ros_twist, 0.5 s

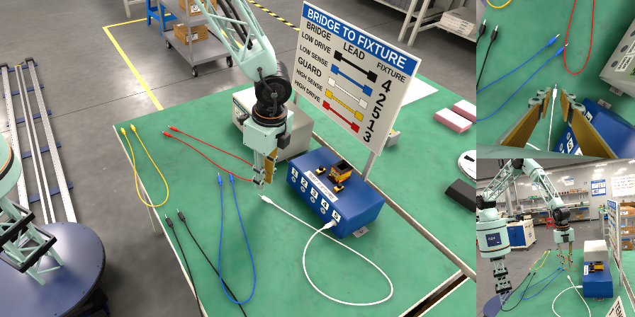R 826 414 90, 1 0 -100, 20 98 0, 28. Base. Camera 1057 -214 841, -32 63 -71, 89 46 1

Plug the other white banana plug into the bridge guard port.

twist: {linear: {x: -0.003, y: 0.002, z: -0.009}, angular: {x: 0.00, y: 0.00, z: 0.00}}
gripper: {position: 0.028}
cmd_vel: {linear: {x: 0.000, y: 0.000}, angular: {z: 0.000}}
